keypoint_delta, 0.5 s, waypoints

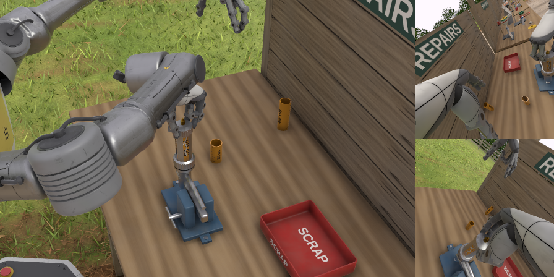R -54 796 969, 1 100 0, 60 0 80, 34, tips 15 26 134, 26 76 136, 7 75 135, -11 47 60. L 26 686 1249, 0 100 0, -82 0 57, 104, tips 9 10 133, 26 -112 135, 6 -113 135, -11 -44 71. Base. Camera 1036, 0 65 76, 100 0 0

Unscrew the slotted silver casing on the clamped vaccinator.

R500498500507500513490500490t500509498i499495499m500496499r500500500 L499500501t500500500r500500500 B500500500
